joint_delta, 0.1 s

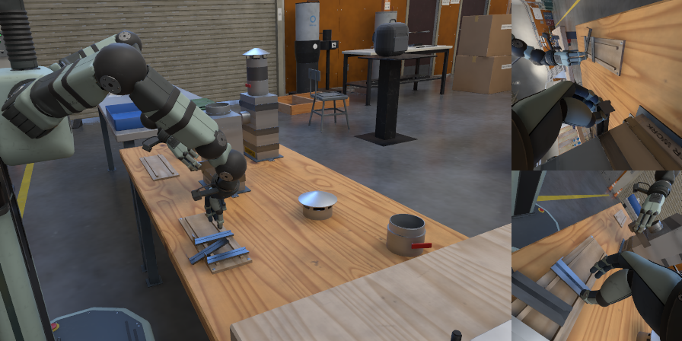R joints 127 50 5 92 4 -48 -128, 427 -342 64, 0 0 -100, -2 100 0, 33, tips 12 17 104, 20 62 105, 6 62 105, -8 34 56. L joints 116 8 47 117 11 31 -104, 461 -68 123, 66 1 -76, 6 100 6, 0, tips 12 -32 105, 20 -45 105, 4 -43 105, -8 -37 46. Torso joints 678. Base. Camera 167 -1201 521, 38 86 -34, 91 -42 -4

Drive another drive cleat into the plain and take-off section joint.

R493500502497497502499499t500499500i500500500m500500500r500500500 L500500499494498495498500t499489496i499504499m500508496r500500500 B500500500
